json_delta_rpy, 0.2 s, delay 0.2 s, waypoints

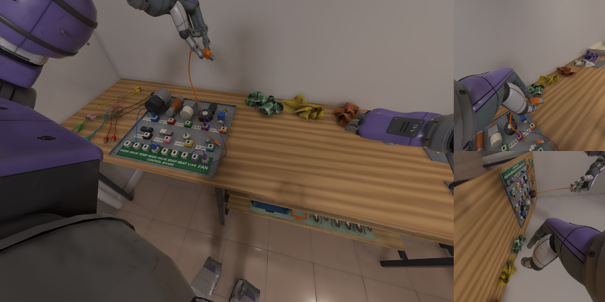R 516 -140 1121, 75 6 -66, -8 100 -1, 13, tips 15 27 124, 15 67 125, 6 44 74, -10 40 66. L 450 291 1263, 13 -40 -91, -99 5 -16, 3, tips 16 -33 125, 16 -59 126, 6 -45 63, -10 -43 56. Base. Head 28 52. Camera 96 35 1406, 54 29 -79, 47 -88 0

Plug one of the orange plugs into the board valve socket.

{"right": {"position": {"x": 1.0, "y": 0.0, "z": 0.1}, "rotation": {"roll": -0.1, "pitch": -0.1, "yaw": 0.8}, "thumb": {"thumb_x": -0.3, "thumb_y": -0.1, "thumb_z": 0.1}, "index": {"index_x": -0.8, "index_y": -0.1, "index_z": 0.0}, "middle": {"middle_x": -0.1, "middle_y": -0.6, "middle_z": -0.6}, "ring": {"ring_x": 0.0, "ring_y": 0.3, "ring_z": 0.2}}, "left": {"position": {"x": -32.8, "y": 61.8, "z": -90.0}, "rotation": {"roll": 23.1, "pitch": -0.4, "yaw": 8.0}, "grip": 0.01, "thumb": {"thumb_x": 1.0, "thumb_y": -9.5, "thumb_z": -2.5}, "index": {"index_x": 1.1, "index_y": 8.4, "index_z": -2.5}, "middle": {"middle_x": 0.0, "middle_y": -0.6, "middle_z": -0.1}, "ring": {"ring_x": 0.0, "ring_y": 0.4, "ring_z": 0.4}}, "base": {"forward": -0.3, "left": 0.3, "turn_left": 0.0}}
